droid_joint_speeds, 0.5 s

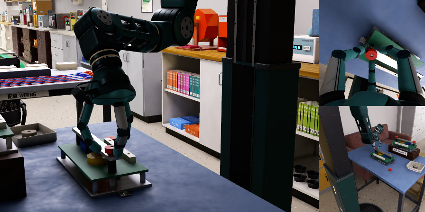R joints -27 15 85 36 -84 113, 417 246 935, 0 -1 -100, 9 -100 1, 41, tips 0 -29 152, 24 14 152, -25 15 152. Torso joints 843. Base. Camera 681 1061 1202, -40 -89 -21, -91 41 -1

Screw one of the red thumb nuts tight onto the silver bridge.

[0.02, 0.20, -0.30, 0.09, -0.49, -0.76, 0.72, 0.000, 0.000, 0.000, 0.000, 0.000, 0.000, 0.000, 0.000, 0.000, 0.000, 0.000, 0.000, 0.000]
